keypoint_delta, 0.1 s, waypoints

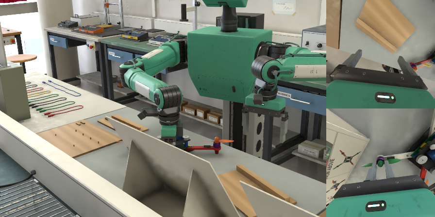R 1 609 1246, 0 100 0, 7 0 100, 25. L 294 510 1171, 0 100 0, -79 0 61, 110. Base. Camera 680, -1 33 94, 100 4 0

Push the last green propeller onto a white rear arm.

R494463515499500502500500501 L500500500501499502498500499 B500500500
